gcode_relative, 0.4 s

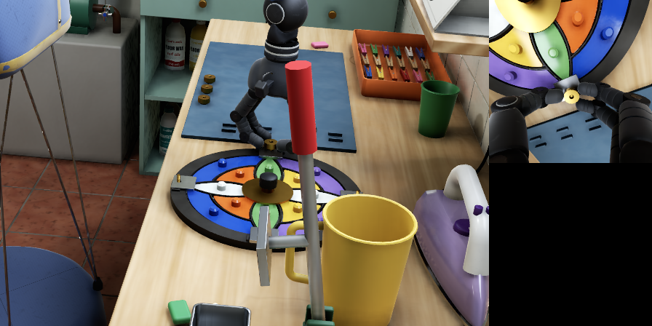R 711 -246 865, -1 0 -100, -95 32 1, 20, tips 0 -22 158, 15 20 159, -15 20 160. Base. Camera 869 -1579 1522, -14 88 -46, 98 19 7

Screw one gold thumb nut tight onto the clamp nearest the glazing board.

G91 G1 X-0.2 Y1.5 Z-0.4 A0.0 B-0.1 C41.2 S19.9
M100 (index) 0.0 -0.1 1.1
